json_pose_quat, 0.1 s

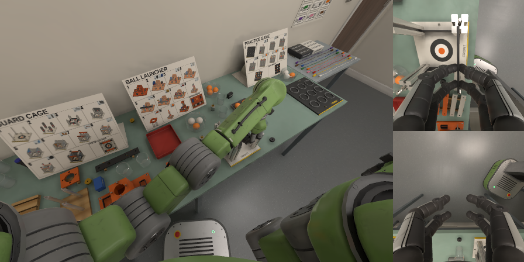R 228 -613 190, 0 0 -100, -47 88 0, 29, tips 19 -23 146, 18 23 147, -18 23 147, -18 -23 147. L 454 -248 170, 0 0 -100, -90 -43 0, 0, tips 19 6 146, 18 -8 145, -18 -7 146, -18 7 146. Base. Camera 105 -8 725, 58 -4 -81, -6 -100 0
{"right": {"position": [0.228, -0.613, 0.190], "rotation": [0.000, 0.242, -0.970, -0.001], "gripper": 0.029, "thumb": [0.019, -0.023, 0.146], "index": [0.018, 0.023, 0.147], "middle": [-0.018, 0.023, 0.147], "ring": [-0.018, -0.023, 0.147]}, "left": {"position": [0.454, -0.248, 0.170], "rotation": [0.001, -0.845, 0.535, -0.002], "gripper": 0.000, "thumb": [0.019, 0.006, 0.146], "index": [0.018, -0.008, 0.145], "middle": [-0.018, -0.007, 0.146], "ring": [-0.018, 0.007, 0.146]}, "base": [0.000, 0.000, 0.000]}

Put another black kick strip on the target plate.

{"right": {"position": [0.228, -0.614, 0.190], "gripper": 0.030, "thumb": [0.018, -0.023, 0.147], "middle": [-0.018, 0.023, 0.146]}, "left": {"position": [0.449, -0.250, 0.169], "thumb": [0.018, -0.016, 0.133], "index": [0.018, 0.024, 0.125], "middle": [-0.018, 0.027, 0.123], "ring": [-0.018, -0.026, 0.124]}}
